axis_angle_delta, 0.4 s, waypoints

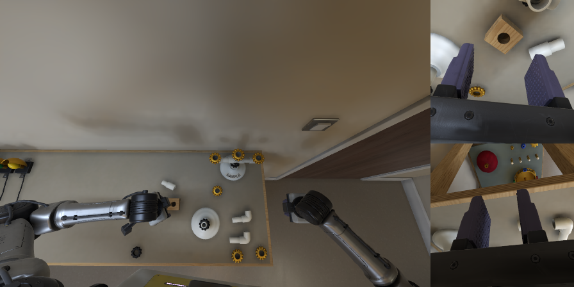R 260 -278 112, 0 0 -100, -99 -12 0, 33. L 195 210 128, -1 0 -100, 81 59 0, 60. Base. Head 7 69. Camera 215 7 821, 36 5 -93, 13 -99 0

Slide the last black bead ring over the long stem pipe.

right position: 0.0 -0.1 0.0; rotation: -0.99 0.11 0.00 0.1
left position: -6.9 8.5 -3.0; rotation: 0.02 -0.39 -0.92 1.3
base: 0.0 0.0 0.0
